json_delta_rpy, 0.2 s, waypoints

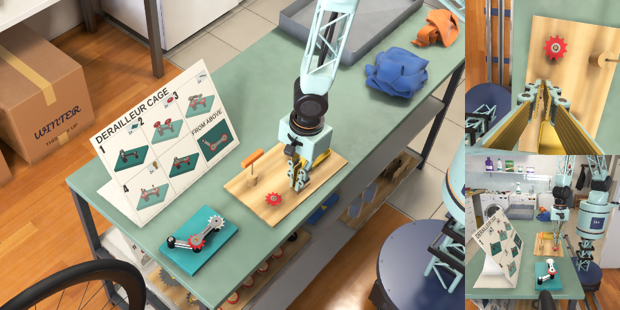R 438 -425 48, 1 0 -100, -5 -100 -1, 6. Camera 1329 122 1385, -48 -43 -77, -68 74 1

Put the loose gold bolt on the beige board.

{"arm": {"position": {"x": 0.1, "y": 0.1, "z": -1.3}, "grip": 0.00}}
